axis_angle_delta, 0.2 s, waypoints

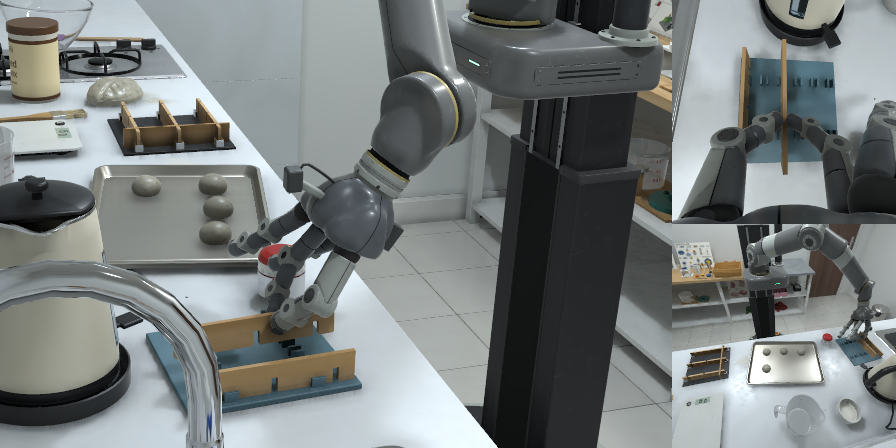R 612 486 72, 56 -7 -83, -4 -100 6, 1, tips 0 -12 176, 30 119 162, 0 12 176, -30 125 156. Camera 1006 1550 643, -36 -85 -38, -93 38 4

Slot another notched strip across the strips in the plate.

position: -0.6 -4.8 5.5; rotation: -0.59 0.69 -0.42 0.1; gripper: 0.0; thumb: 0.0 1.1 -0.5; index: 0.0 0.6 -0.5; middle: 0.0 -1.3 -0.5; ring: 0.0 0.1 -0.1
